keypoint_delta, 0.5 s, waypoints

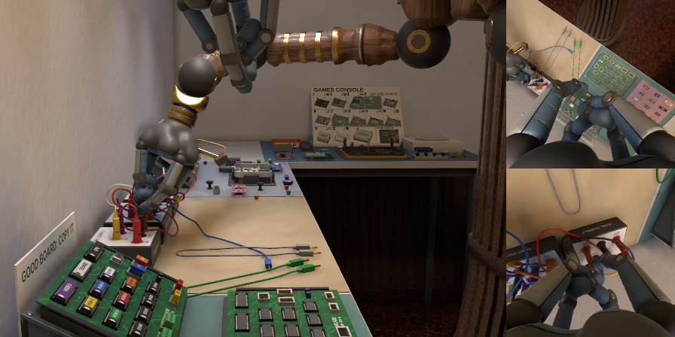R -214 285 1130, -36 90 -25, -73 -44 -52, 0, tips 0 21 149, 10 6 173, 0 -25 105, -11 5 173. L -10 18 811, 21 93 31, 97 -15 -20, 0, tips 0 -20 150, 20 0 179, 0 24 107, -20 0 179. Base. Camera 383, 0 18 98, 100 0 0

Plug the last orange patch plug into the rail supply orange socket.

R500533500503502501502502501t500505492i482494489m500499508r519496488 L498501500500500499500500499t500494492i500500500m500502507r500500499 B500500500
